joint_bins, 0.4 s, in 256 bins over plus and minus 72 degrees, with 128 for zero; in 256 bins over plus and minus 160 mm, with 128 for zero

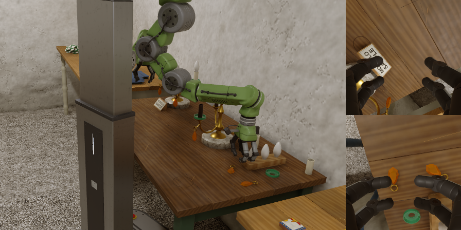R joints 73 -39 73 61 140 118 6, 177 -504 107, 0 1 -100, 47 88 1, 30, tips 18 -23 130, 18 23 130, -18 23 130, -18 -23 130. L joints 30 -11 59 63 57 -144 -30, 440 407 188, 0 0 -100, -55 83 0, 63, tips 19 40 147, 18 -39 146, -18 -40 147, -18 40 146. Torso joints 790. Base. Camera -895 -1159 722, 67 66 -34, 71 -70 5

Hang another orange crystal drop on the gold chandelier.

130 151 104 113 140 105 137 61 128 128 128 128 128 128 128 128 128 128 128 128 128 128 128 128 128 128 128 129 128 128 128 128 128 128 128 128 128 128 128 128 128 128 128 128
